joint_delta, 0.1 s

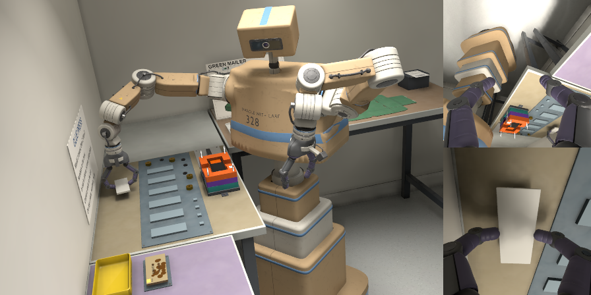R joints 114 41 -128 69 -72 23 -30, 468 -441 23, 1 0 -100, -83 55 -1, 46, tips 0 -32 131, 0 30 131. L joints 143 43 -125 103 -73 44 -46, 376 288 183, -5 -24 -97, 97 -23 1, 68, tips 0 43 146, 0 -42 147. Torso joints 397. Base. Camera 1379 950 810, -67 -63 -39, -64 76 -12

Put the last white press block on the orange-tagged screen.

R538506555647463465576485t500503499i500495499 L499500500500500500500501t500501500i500500500 B500500500
